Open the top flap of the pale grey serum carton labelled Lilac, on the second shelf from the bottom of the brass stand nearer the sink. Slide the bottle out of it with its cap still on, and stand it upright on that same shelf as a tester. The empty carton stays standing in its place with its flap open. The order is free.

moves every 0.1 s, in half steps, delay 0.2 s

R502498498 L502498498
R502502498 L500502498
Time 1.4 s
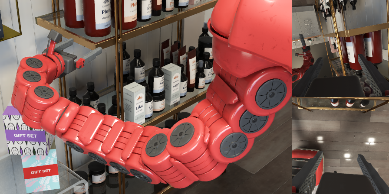C530 R582662626500600500575500566080e575594577 L458637558543507590411491544080e466646468

R502512498e500514502 L502510498e496512499
R502526498e500528502 L502524498e496526499
R500542498e500546502 L502542498e496544499
R500558500e500560502 L500558498e498558500
R500572498e500568502 L500572498e500568500
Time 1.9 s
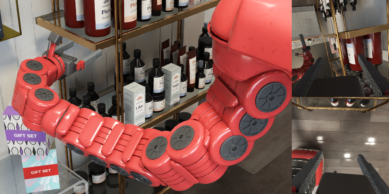C530 R582665626500600500575500566080e575597577 L458640558543507590411491544080e466649468

R502568498e500566502 L500568498e500566500
R502562498e500560502 L502562500e498560500
R502558498e500560502 L502558500e498558500
R500556498e500558502 L502556498e498558500
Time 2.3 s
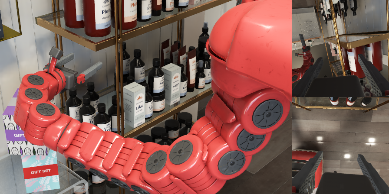C530 R582674626500600500575500566080e575605577 L458649558543507590411491544080e467657468

R500558498e500560502 L502556498e498558500
R500560500e500562502 L502560498e498560500
R500560500e500562502 L502558498e498560500
R502560500e500564502 L502560498e496562499
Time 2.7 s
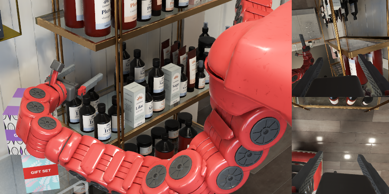C530 R582684626500600500575500566080e575616577 L458659558543507590411491544080e467668468

R502562498e500566502 L500562498e496564499
R502560498e500564502 L500560498e496562499
R500558498e500562502 L500558498e496560499
R500550498e500558502 L502548500e496554499
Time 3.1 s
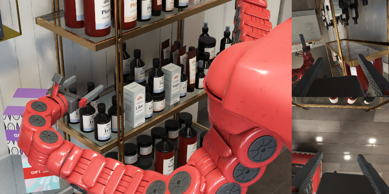C530 R582692626500600500575500566080e575623577 L458667558543507590411491544080e467675468

R500536498e500546502 L502536500e496542501
Le498526500
hold
hold
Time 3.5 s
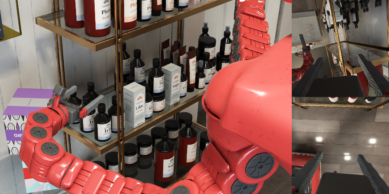C530 R582700626500600500575500566080e575633577 L458675558543507590411491544080e466684468

hold
R490500498500500500486 L507508504498500508484
R474502497 L515516509496500520500
R442504497 L527532520495502538500
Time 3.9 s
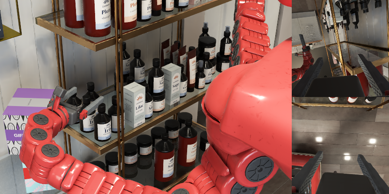C530 R582700626500600500575500566080e575633577 L458675558543507590411491544080e466685468

R411508495 L537546528491502555500
R383510491502500502500 L540554532489502567500
R366510488503500505500 L544560535487502575500
R356508486510498510500e427522467 L540558534487500577500
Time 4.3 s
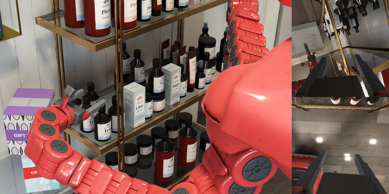C530 R574701625500600500575500566066e572633576 L462680561542518589414476545064e470686472

R354506484515498515500e432536454 L538556534487500575500
R377504484517498516500 L531544529489500565500
R401500487517498516500 L524534521490500551500
R427498490515500515500 L519524516492502539500
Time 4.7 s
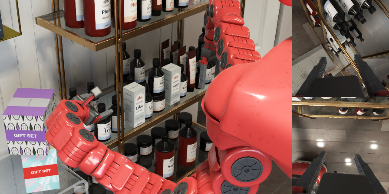C530 R551703623495600505575500566066e559637570 L468690567529539587431446548064e484688486

R436496492513500515500 L516522513493500533500
R442494493513500515500e520588492 L514518513494500531500e523510517
R436492495519498516500e546620507 L516522513493500533500e533514521
R429496490521496516500e566638515 L518520514493502535500
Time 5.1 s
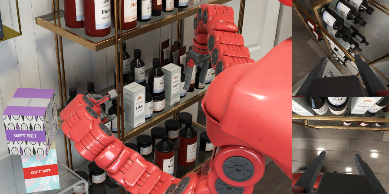C530 R541703622488599512575501566066e556638565 L470693569522547586442436550064e488689490

R413506475523490517500e578638515 L517522516494502540500
R398510458525486519500e577618511 L517526516493500544500
R383510453530486526500e572602506 L520530520492500553500
R373508453532488533500e555592503 L524536525490500563500
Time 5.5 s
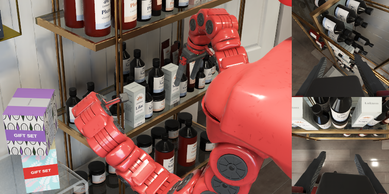C530 R530700623479594525576499565066e565656566 L473697572512553584456427553064e495692493

R364502457535490540500e533592498 L529540530488502573500
R365496461537490540500e513590488 L531542531487502577500
R388492468530492536500e503570482 L532540533487502579500
R417488477523494529500 L534538535486502579500
